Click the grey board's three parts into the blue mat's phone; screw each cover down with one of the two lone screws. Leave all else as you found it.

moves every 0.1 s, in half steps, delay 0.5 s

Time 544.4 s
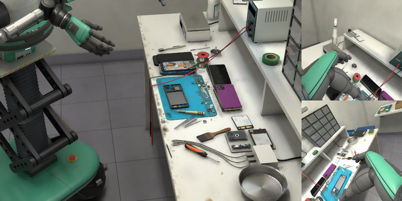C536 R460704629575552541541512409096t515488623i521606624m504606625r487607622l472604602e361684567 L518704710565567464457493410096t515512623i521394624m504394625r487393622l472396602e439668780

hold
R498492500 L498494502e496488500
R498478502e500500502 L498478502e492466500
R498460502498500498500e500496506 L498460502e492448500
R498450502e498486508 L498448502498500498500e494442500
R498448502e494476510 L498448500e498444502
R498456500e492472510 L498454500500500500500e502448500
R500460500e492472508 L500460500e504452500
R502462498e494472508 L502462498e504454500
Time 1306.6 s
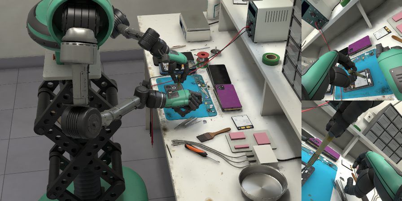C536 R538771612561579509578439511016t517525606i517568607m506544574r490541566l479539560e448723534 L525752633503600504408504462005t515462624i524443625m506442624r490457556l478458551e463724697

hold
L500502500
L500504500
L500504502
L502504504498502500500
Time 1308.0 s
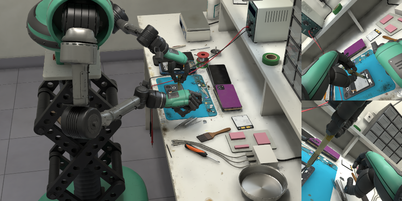C536 R538771612561579509578439511016t517525606i517568607m506544574r490541566l479539560e448723534 L525752634504600502400504492005t515462624i524443625m506442624r490457556l478458551e461721707

hold
L498502498498502500500
hold
hold
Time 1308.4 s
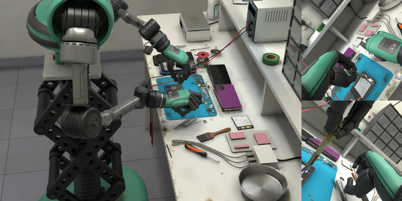C536 R538771612561579509578439511016t517525606i517568607m506544574r490541566l479539560e448723534 L525752634505600501405504531005t514462624i524443625m506442624r490457556l478458551e461714718

hold
L502504502500500504500
L508504502499500512500
L512504501499506514500
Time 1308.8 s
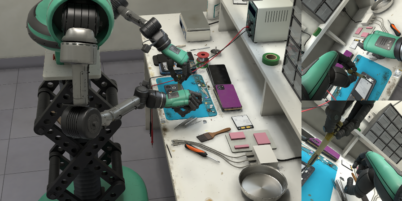C536 R538771612561579509578439511016t517525606i517568607m506544574r490541566l479539560e448723534 L525752634505600500406505535005t514462624i524443625m506442624r490457556l478458551e461714719

L510502500500520508500
L502502500502538502500
L500502498502554502500
L498504498500564502500
L498502498498568500500
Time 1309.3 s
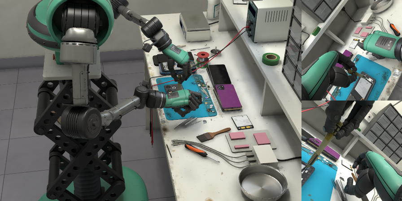C536 R538771612561579509578439511016t517525606i517568607m506544574r490541566l479539560e448723534 L526752634500600500406500535005t514462624i524443625m506442624r490457556l478458551e463713719

L500502500500570500500
L500504498500570500500i498506498m500503499
L500502498500564502500
L498502498500552502500
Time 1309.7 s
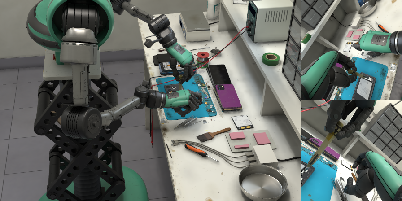C536 R538771612561579509578439511016t517525606i517568607m506544574r490541566l479539560e448723534 L526752634498600501422498562005t514462624i524443625m506442624r490457556l478458551e467707723

L500502500498538500500m500504499
L500502500498520500500
hold
hold
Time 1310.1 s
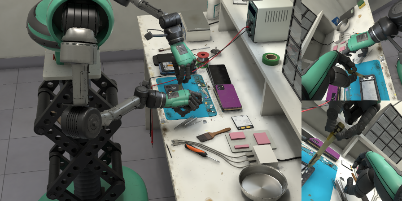C536 R538771612561579509578439511016t517525606i517568607m506544574r490541566l479539560e448723534 L526752633499600502462498592005t514462624i524443625m506442624r490457556l478458551e473701725

hold
L498504502
hold
L498504502500510500500
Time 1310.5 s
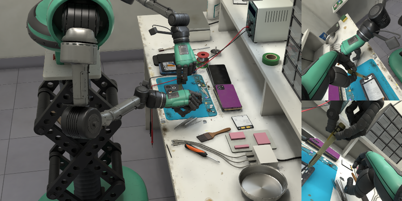C536 R538771612561579509578439511016t517525606i517568607m506544574r490541566l479539560e448723534 L526752633500600501484499599005t514462624i523443625m506442625r490457556l478458551e475700724

L498504500500524500500t501491497i499506498m500503499
L500504500500540502500
L500504500500552502500
L498504500500558500500
L498504500500560500500
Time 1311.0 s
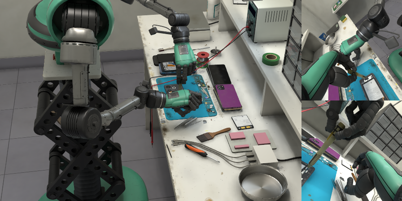C536 R538771612561579509578439511016t517525606i517568607m506544574r490541566l479539560e448723534 L526752634500600501484499599005t514462624i523443625m506442625r490457556l478458551e475700724

L498504500500560502500
L498504500502560502500
L498504500502560500500
L498504500500560500500
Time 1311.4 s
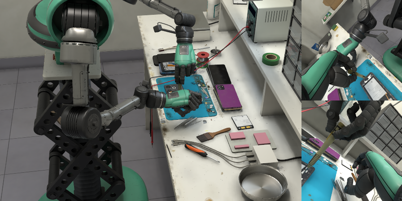C536 R538771612561579509578439511016t517525606i517568607m506544574r490541566l479539560e448723534 L526752634500600500516500599005t514462624i524443625m506442625r490457556l478458551e480700720

L500502500500550500500
L500502500502538500500
L498504500502524502500
hold
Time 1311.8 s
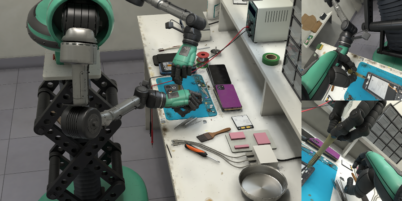C536 R538771612561579509578439511016t517525606i517568607m506544574r490541566l479539560e448723534 L525752633500600500556500583005t514462624i524443625m506442625r490457556l478458551e488698712

L500502502500502500500
hold
hold
L500504502500500498500
